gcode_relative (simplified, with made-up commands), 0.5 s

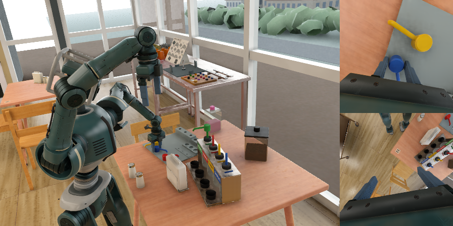R 406 -94 1466, 0 0 -100, 0 100 0, 110. L 111 583 847, -12 7 -99, 56 83 -1, 43. Base. Camera 788 -996 1804, -31 87 -38, 95 30 -8

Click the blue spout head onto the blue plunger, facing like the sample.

T2 G91 G1 X0.1 Y0.0 Z-2.3
